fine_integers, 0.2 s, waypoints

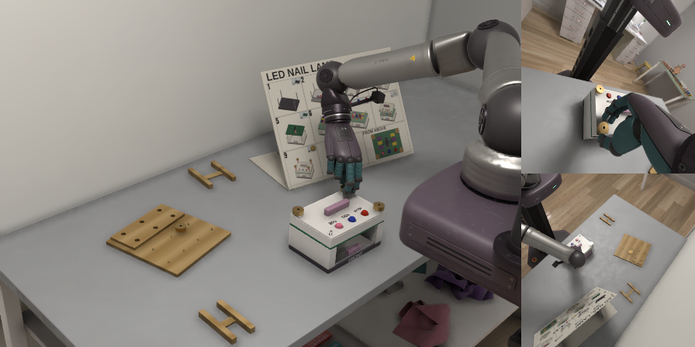R 469 -122 113, 0 0 -100, -85 53 0, 26, tips 15 26 124, 24 67 125, 6 67 125, -10 40 62, -22 39 56. Base. Camera -356 961 891, 62 -61 -49, -69 -73 3
46939,-12231,11271,-15270,27411,-29,2631,1450,2605,12396,2404,6735,12541,600,6737,12520,-1023,4025,6182,-2158,3911,5612,0,0,0

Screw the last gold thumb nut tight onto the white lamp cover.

46939,-12231,14271,-15360,27354,34,2643,1487,2607,12394,2397,6724,12535,598,6742,12566,-1026,4014,6337,-2145,3909,5861,6,35,3
